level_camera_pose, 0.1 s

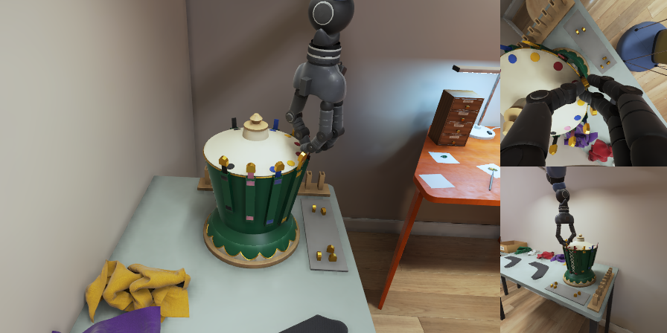R 137 327 639, -1 100 6, 67 5 -74, 0, tips 0 -9 174, 15 15 178, -15 2 175. Base. Camera 619, 1 52 85, 100 -3 0
R534582410499600506567505426000t500500500i500500500m500500500 B500500500

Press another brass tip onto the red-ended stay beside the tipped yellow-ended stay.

R535578410498600505569505428001t500496500i500504500m500506500
